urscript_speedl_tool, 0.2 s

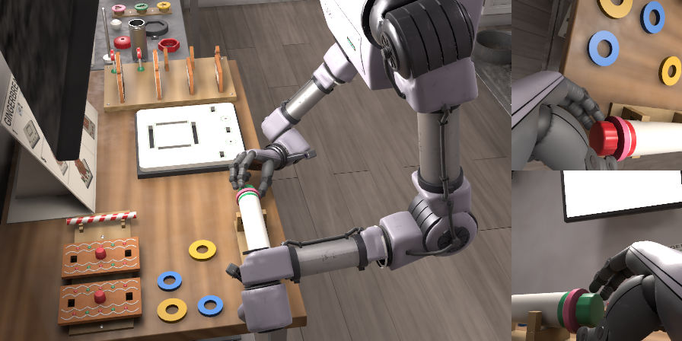R -16 1011 1240, -25 33 -91, -63 -77 -10, 42, tips 15 18 124, 23 76 125, 5 76 125, -11 40 66, -27 38 59. L 22 1011 955, 32 23 92, 45 -89 6, 42, tips 15 -19 124, 23 -76 126, 5 -76 126, -11 -40 66, -27 -37 60. Base. Camera 1926, 0 61 79, 100 0 0

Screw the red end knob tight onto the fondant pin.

speedl(in_tool([0.000, 0.000, 0.000, 0.00, 0.00, 0.00]), a=5) # right
rq_move(150) # right
set_thumb([0.000, 0.007, 0.000]) # right
set_index([0.001, -0.013, 0.000]) # right
set_middle([0.000, -0.015, 0.000]) # right
set_ring([0.000, 0.000, 0.000]) # right
set_little([0.000, 0.000, 0.000]) # right
speedl(in_tool([0.000, 0.000, 0.000, 0.00, 0.00, 0.00]), a=5) # left
rq_move(153) # left
set_thumb([0.000, -0.007, 0.005]) # left
set_index([0.001, 0.022, 0.000]) # left
set_middle([0.000, 0.021, 0.000]) # left
set_ring([0.000, 0.000, 0.000]) # left
set_little([0.000, 0.000, 0.000]) # left
set_base([0.000, 0.000, 0.00])
